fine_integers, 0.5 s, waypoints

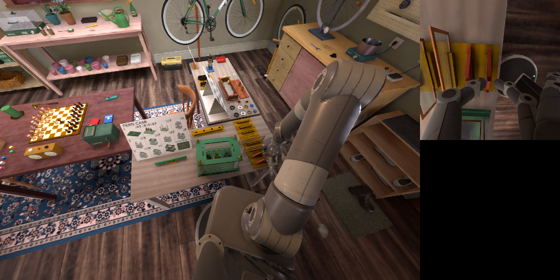R 483 -76 96, -7 -4 -100, -86 -51 8, 15, tips 0 -20 176, 30 119 162, 0 18 178, -30 122 159. Base. Head 16 58. Camera 6 176 946, 50 14 -85, 28 -96 0
48323,-7634,9569,26703,-15209,-561,1486,0,-1987,17562,3034,11923,16179,0,1829,17831,-3035,12250,15900,0,0,0,2817,10208

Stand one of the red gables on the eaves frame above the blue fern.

48130,-7690,5969,27002,-15441,-211,874,0,-1587,17562,3034,12456,15634,0,1332,17832,-3034,12492,15668,-9,0,11,2797,10208
